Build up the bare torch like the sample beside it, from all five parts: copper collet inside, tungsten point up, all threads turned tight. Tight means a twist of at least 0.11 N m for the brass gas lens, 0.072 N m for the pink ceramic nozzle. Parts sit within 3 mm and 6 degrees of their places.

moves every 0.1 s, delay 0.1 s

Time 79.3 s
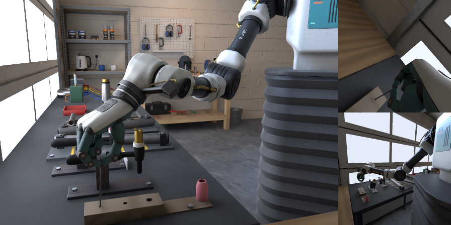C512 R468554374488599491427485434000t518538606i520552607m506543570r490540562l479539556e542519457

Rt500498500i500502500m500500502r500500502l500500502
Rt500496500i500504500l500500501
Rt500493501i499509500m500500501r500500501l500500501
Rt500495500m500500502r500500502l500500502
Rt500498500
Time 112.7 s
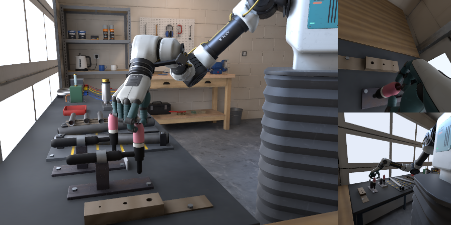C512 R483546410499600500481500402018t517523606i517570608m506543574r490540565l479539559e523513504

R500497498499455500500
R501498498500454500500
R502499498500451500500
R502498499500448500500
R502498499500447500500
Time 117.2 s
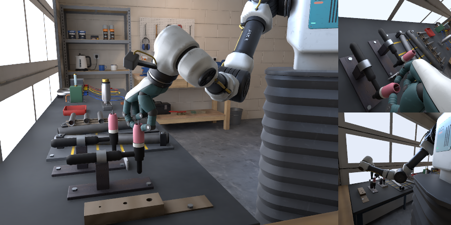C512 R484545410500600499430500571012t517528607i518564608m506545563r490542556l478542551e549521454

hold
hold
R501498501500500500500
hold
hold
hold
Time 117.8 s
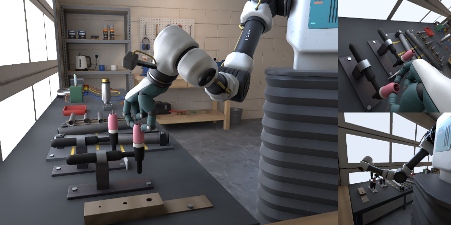C512 R484545410500600500430500572012t517528607i518564608m506545563r490542556l478542551e549521454

R501498501500497500500t502507497i501491496r500501500
R501499501500491500500t500502499i500497499
R500499501500473500500t500499500i500501500r500499500
R499499501500456500500t499497500i500503500r500499500
R499499501500446500500t499494501i500505500
R500498501500444500500t499496500
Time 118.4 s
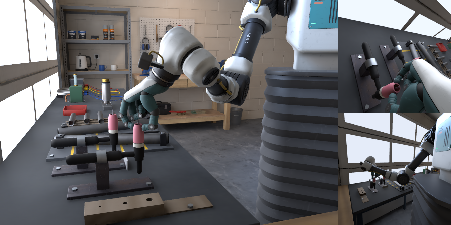C512 R484546410500600500410500544014t517527607i518566608m506545563r490542556l478542551e550526461

R500498500499444500500t500499500i500503500m500499504r500500503l501498502
R500498500499445501500i499501499m500500506r500499504l501497503
R500498499499444501500m500500506r500499507l500498505
R501498498499445500500m500500506
R501498498499445499500t500500499m500499505r500500504
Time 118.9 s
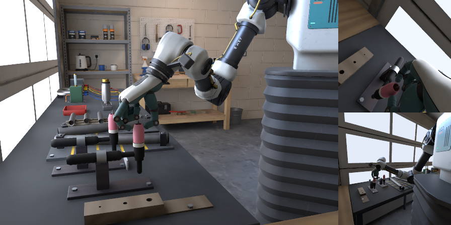C512 R483546410499600500414500450019t517524607i517570608m506545568r490541561l479539554e539527489

R502498499499447499500m500499504r500500502l501500502
R502498499499450500500r500500502
R501498498499452500500l501500502
R501497497499453499500l500500502
R501497498500453499500
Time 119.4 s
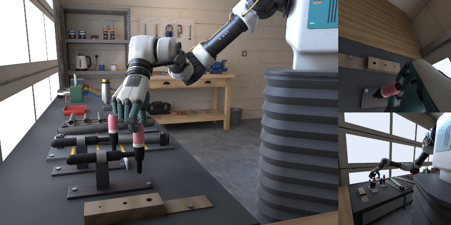C512 R483546410499600500497500400018t517524606i517570608m506544574r490540566l479539558e518509503

R501498498500454500500
R501498498500451500500
R502498498500449500500
R503498499500447500500
R503498499500449500500
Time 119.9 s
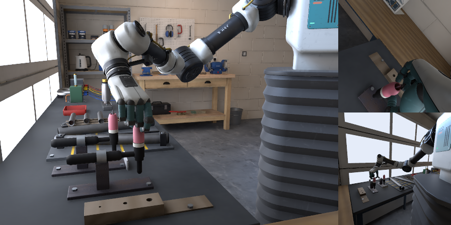C512 R483546409500600500573500432018t517524606i517570608m506544574r490540566l478539559e517506477

R503497500500465500500
R503497500500485500500
R502498503501497501500
hold
hold
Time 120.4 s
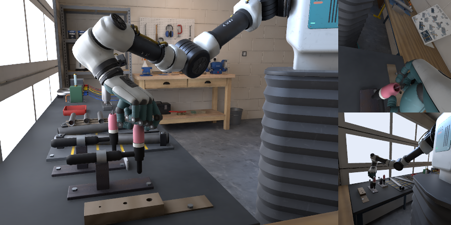C512 R484546408501600499594499467018t517524606i517570608m506544574r490540566l478539559e519502465

Rt500505500i500495500
R501498499500501500500
R501498500500502500500i501495500
R502498501500503500500t501502500i501495500
R502498502500504500500t500497500i500498500
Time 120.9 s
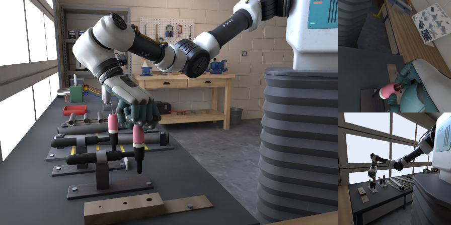C512 R484546408500600500594500465012t517528606i518565608m506544574r490540566l478539559e519503466

R501498502500505500500t500501499i500497498m500500499
R501499502500510501500t501505498i501494497m500500497r500500497l501500497
R500499501500518501500t501508497i502491495
R500499502500533500500m500500497r500500497
R500499502500545499500t501509497i502489496m500500497r500500497l501501497
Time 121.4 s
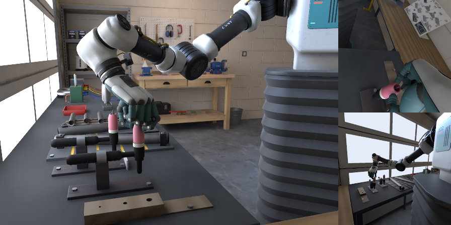C512 R484546409499600500585500447011t517528606i518565608m507544571r490540563l479539557e518506476

R500499503499551499500m500500497
R500499503499551500500m500500497r500500497
R501499503500549500500i501489495m500500497r500501497l500500498
R501499502500547500500
R501500502500547500500m500500497r500501497l500500498
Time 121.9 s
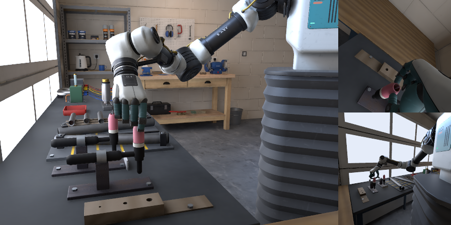C512 R483545409500600500522500402011t517529607i518565609m507544567r490541559l479540554e517508499

R502500502499548500500
R502500502500550500500
R502500502500551500500m500501498r499501499l500501499
R502499502500553500500
R502499502500554500500
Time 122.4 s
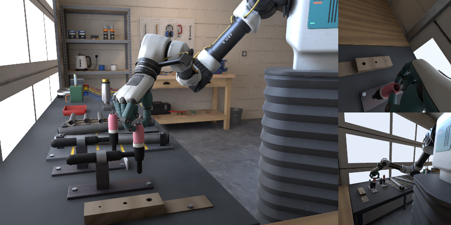C512 R483545410500600499434499425011t518529607i517565609m507544563r490542557l479541551e534524496

R502499502501554500500
R503500501501554500500
R503500501501553500500
R503500501501553500500
R503500500501553499500
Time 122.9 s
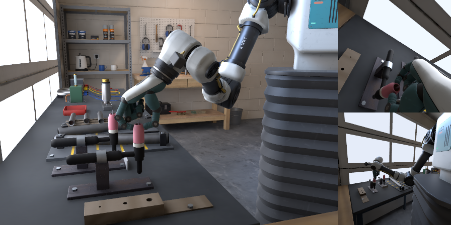C512 R484545410500600499400500501012t518528607i517565608m507545563r490542556l478541551e548529473

R503500500500552499500
R503499500500543500500
R502499500501524500500
hold
hold
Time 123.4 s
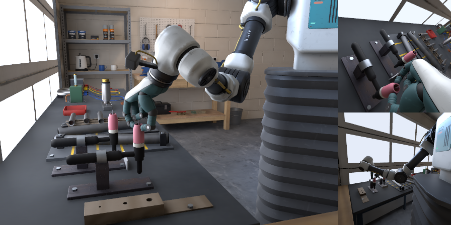C512 R484545410500600500429500570012t518528607i517565608m507545563r490542556l478541551e549521454

R502499501500497500500t500507497i502491496r500501499l500501500
R502499501500492500500t500503499i501496499
R501499501500475500500t500499500i500501500r500499500l500499500
R500499501499456500500t499497501i499503500r500499500l500499500
R500499501499446501500t499494500i499505500
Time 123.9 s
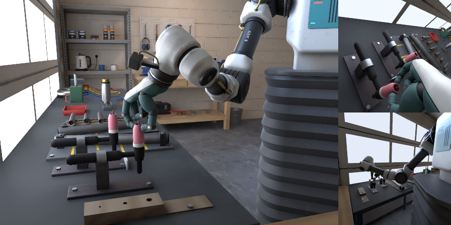C512 R484546410501600500415501553012t518528607i518565608m507545563r490542556l478541551e550526461

R499498502499444501500t499496500
R499498501500445501500i500503499m500499503r500499502l501500501
R499498500500445501500m500499507r500499504l501498503
R500498499499444501500m500499508r500499507l501499505
R500497498499444500500t500501500m500500506
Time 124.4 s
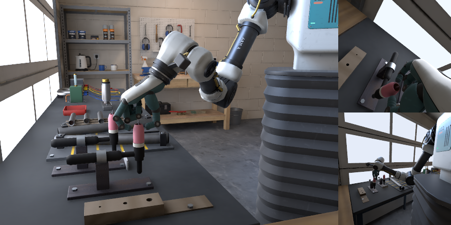C512 R483546410500600500409500458019t517523607i517570608m507544567r490541559l478539553e540527489

R501497498499445500500m500500505r500500504l500500502
R501497498499447499500l500500502
R501498499499450499500r500500502
R500497498499453500500r500500502l501500502
R500497498499453500500
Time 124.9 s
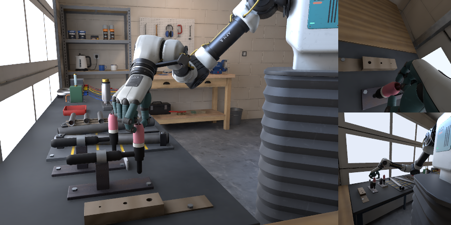C512 R483546410500600500480500402018t517524607i517570608m507544574r490540565l478539558e520511504

R500497498500454500500l501500502
R501498498500453500500
R502498498500451500500l500500501
R501498498500449500500
R502498498500447500500
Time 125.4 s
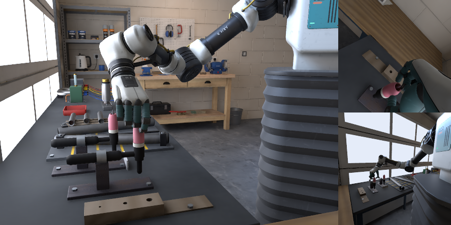C512 R483546409499600500560500420018t517524607i517570608m507544574r490540566l479539560e517507484

R503498499500450500500
R504497500500465500500
R503497501501485500500
hold
hold
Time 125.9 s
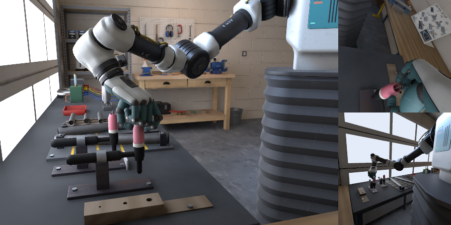C512 R484546408501600499594499467018t517524607i517570608m507544574r490540566l479539560e519503465

hold
hold
Rt500504499i500495500
R502498500500501501500t500505499
R502498501500502500500t500504500i500495500
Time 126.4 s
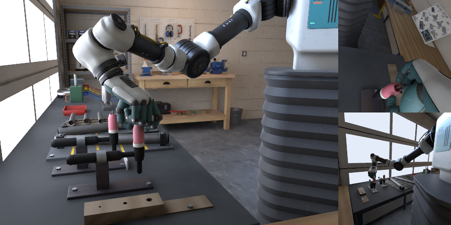C512 R484546409500600500594500467015t517526606i517568608m507544574r490540566l479539560e519503465

R501498502500503500500i500495500
R501498501500504500500t500497500i500495500
R501498501500505500500t500499499i500498499
R501498501500510500500t501503498i501495497m500500498r500500498l500500498
R500499502500518501500t501508497i502493495m500500497r500500497l501500497
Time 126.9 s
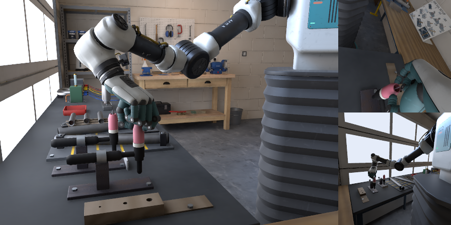C512 R484546409500600500592500461013t517526606i518564608m507544574r490540566l479539560e519503467

R500499502500532501500i502492496m500500497r500500497
R500499502500545500500t501509497i502489495m500500497r500500497l501501497
R500499503499551499500m500500497r500500497
R500499503499551499500i501489496m500500497r500500497l500500498
R501499502499549500500m500500497r500500497l500500498
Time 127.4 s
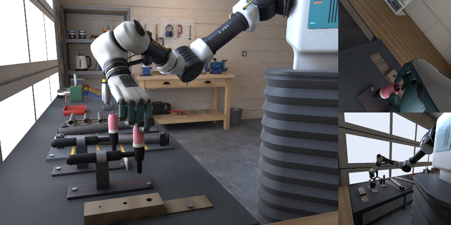C512 R483546409500600500546500411011t517529606i518565608m507544569r490540561l479540555e517508495

R501499502500548500500
R501499502500548500500i502489495m500500497r500501497l500501498
R502499502500548500500
R502499502500549500500
R502499502500551500500t500508496m500501498r500501499l500501499
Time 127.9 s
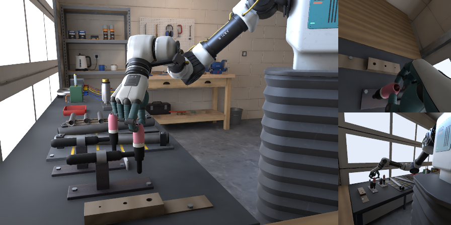C512 R483546410500600500472500404011t518529606i517565608m507544565r490541557l478541552e522513504

R502499502500553500500
R502499502500553500500
R502499502501554500500r499501499l500500499
R503499501501554500500
R503499501501553500500
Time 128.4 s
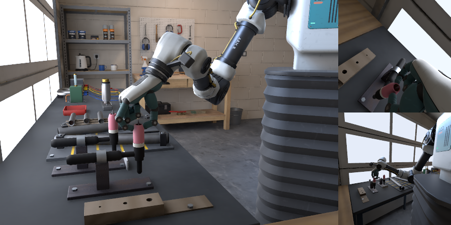C512 R484546410501600499404500473012t518528607i517565608m507545563r490542556l478542551e546529479

R503499501501552500500
R503499500501552500500
R503499500501553500500
R503499500500543500500
R502499500500524500500
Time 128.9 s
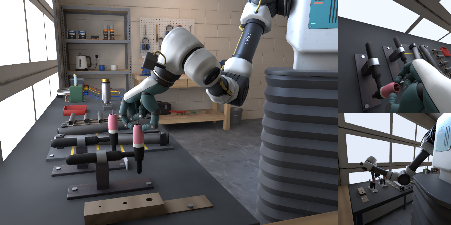C512 R484546410500600500421500561012t518528607i517565608m507545563r490542556l478542551e549522455

hold
hold
R502499501500497500500t500507497i502491496r500501500
R501499501500492500500t500503499i501496499
R501499501500475500500t500499500i500501500r500499500
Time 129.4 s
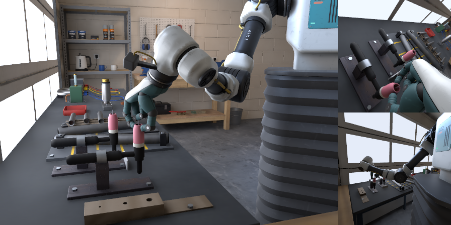C512 R485546410500600500428500569012t518528607i518565608m507545563r490543556l478542551e549522454

R500499501499457500500t499497501i499503500r500499500
R500499501499447500500t499495500i499505500
R499498502500445501500
R499498501500445501500m500499504r500500503l501499503
R500498500499444501500i500501499m500498507r500499503l500499503
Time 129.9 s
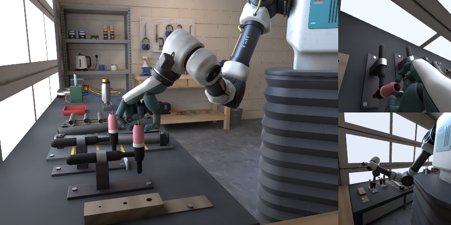C512 R484546410501600500400501507018t517524607i517569609m507545563r490542556l478542551e549529471

R500497499499444500500m500498507r500499507l501498506
R500497499499445500500m500500506l500499504
R500497498499446500500m500501504l500500502
R501498498499447500500m500501503r500500502l500500502
R501498498499449500500r500500502
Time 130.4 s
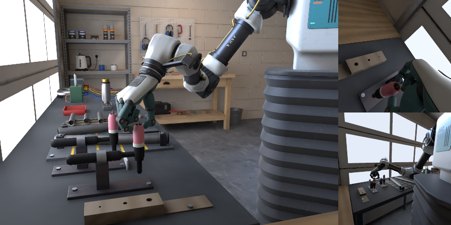C512 R483546410500600500438500421019t517523607i517570608m507543572r490541563l478540557e531521499

R501498498499452499500r500500502
R500497498499454499500l501500501
R500497498499454500500l501500501
R501497498500454500500
R502498498500451500500
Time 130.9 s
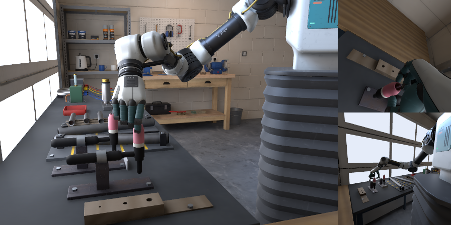C512 R483546410499600500527500404019t517523607i517570608m507544574r490541566l479539559e517508496

R502497498500454500500
R502497499499470500500
hold
hold
hold
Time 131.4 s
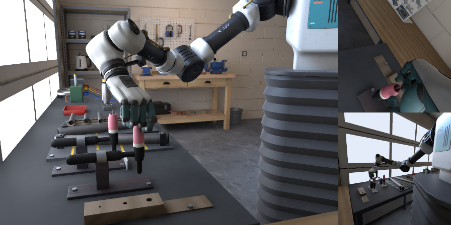C512 R483546409500600499572499430019t517523607i517570608m507544574r490541566l479539559e517507482

hold
hold
Rt501505500i501495500
R501498499500501500500
R501498500500502500500i500495500
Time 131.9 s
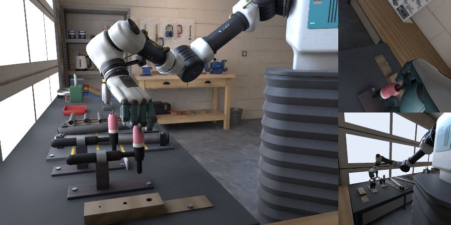C512 R483546409500600499571499430015t517526607i517568608m507544574r490541566l479539559e517507482

R502498501500503500500t500502500i500495500
R502498501500504500500i501495500
R501499501500505500500t500501499i501497499
R501499502500510500500t501508496i502491495m500500498r500500498l500500498
R501499502500518500500t502515493i503485491m500500497r500500497
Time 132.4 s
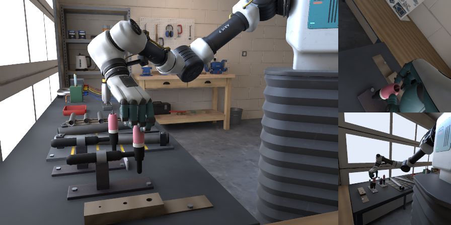C512 R483546409500600499566499425012t517527607i518564608m507544574r490541566l479539559e517507485

R501499502500530500500t502517492i503483490m500500497l501500497
R501499503500540500500t502519491i503481489m500500497r500500497
R501499503500545500500m500500497r500500497l501501498
R501499503500545500500m500500497l500500498
R501499502500538500500m500500497r500500497l500500498
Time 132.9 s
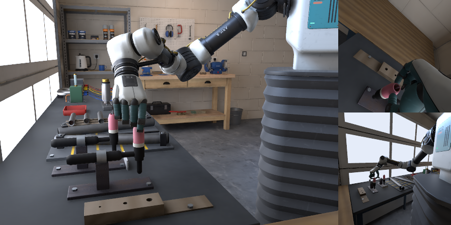C512 R483546409500600500511500401011t518528607i517565608m507544569r490541561l479540555e518509503

R501499502500532500500
R501499502500528500500m500500497r500501497l500501498
R502499502500527500500
R502499502500527500500
R502499502500527500500m500501498r500501498l500501499
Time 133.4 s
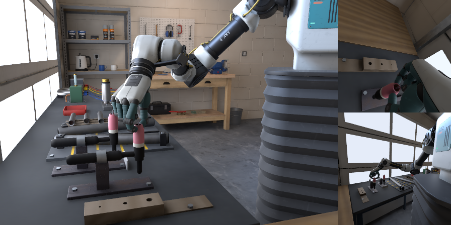C512 R483546410500600499463499407011t518528607i517565608m507544565r490541558l478541552e524515504

R502499502500528500500
R502499502500528500500
R502499502501527500500
R502499502501527500500
R502499502501527500500
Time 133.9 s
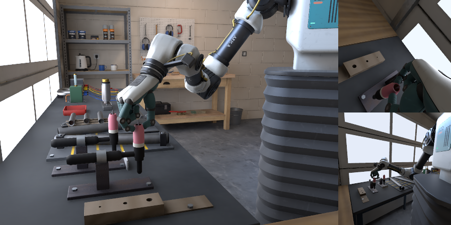C512 R483546410500600499424499435011t518528607i517565608m507545563r490542556l478541551e535525495

R502499502500527500500
R502499502500527500500
R502499502500527500500
R502499501501528500500
R503499501501527500500
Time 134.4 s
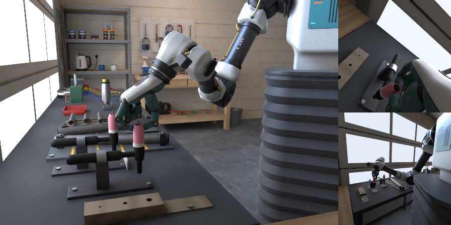C512 R484546410500600499402500482011t516528607i518564608m507545563r490542556l478541551e547530477

R501498501500491500500
R501498501499480500500
hold
hold
hold
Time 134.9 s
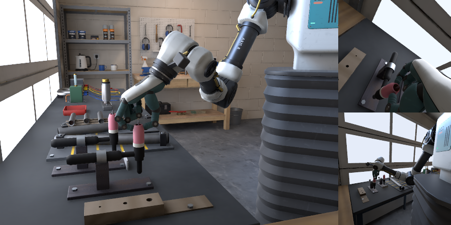C512 R484546410500600498402500479011t518528607i518564608m507545563r490542556l478541551e545529480

R502498499500503500500
R502498499500506500500
R502498500500508500500
R502498500500509501500
R502498500500509501500
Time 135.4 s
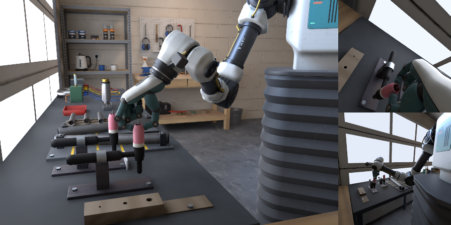C512 R484546410500600499401500487011t516528607i518564608m507545563r490542556l478541551e547530476

R502498500500508500500
R502498500500506500500
R502498501500504500500
R502498501500503500500t506519491r500501500
R501498500500499500500
